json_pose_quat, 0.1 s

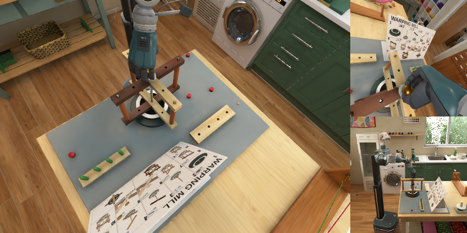R 509 -113 274, -15 10 -98, 85 -49 -17, 22, tips 15 27 124, 21 63 125, 3 65 125, -12 59 122, -28 61 110. Base. Camera 861 -227 726, -35 24 -91, 41 91 9
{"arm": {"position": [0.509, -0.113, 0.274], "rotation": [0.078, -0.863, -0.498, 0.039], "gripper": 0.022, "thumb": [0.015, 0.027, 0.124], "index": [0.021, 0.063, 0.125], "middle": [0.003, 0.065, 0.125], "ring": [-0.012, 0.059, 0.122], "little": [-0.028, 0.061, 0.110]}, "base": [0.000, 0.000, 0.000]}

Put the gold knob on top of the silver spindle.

{"arm": {"position": [0.511, -0.115, 0.274], "rotation": [0.084, -0.957, -0.278, 0.024], "gripper": 0.007, "thumb": [0.016, 0.043, 0.120], "index": [0.020, 0.057, 0.123], "middle": [0.004, 0.057, 0.122], "ring": [-0.012, 0.060, 0.122], "little": [-0.027, 0.062, 0.110]}}
